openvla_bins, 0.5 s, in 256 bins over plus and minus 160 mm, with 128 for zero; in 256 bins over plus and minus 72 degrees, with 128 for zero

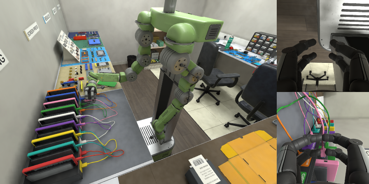R -319 59 819, 16 71 -69, 7 -70 -71, 0, tips 18 -7 130, 18 5 130, -18 12 129, -18 -12 130. L 204 432 1122, 21 70 68, -35 -60 72, 30, tips 18 23 147, 18 -23 147, -18 -23 147, -18 23 147. Base. Camera 1495, 4 -78 -63

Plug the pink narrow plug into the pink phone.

111 133 116 120 124 120 1 128 128 128 128 128 128 128 128 128 128 128 128 128 128 128 128 128 128 61 128 128 128 128 128 128 128 128 128 128 128 128 128 128 128
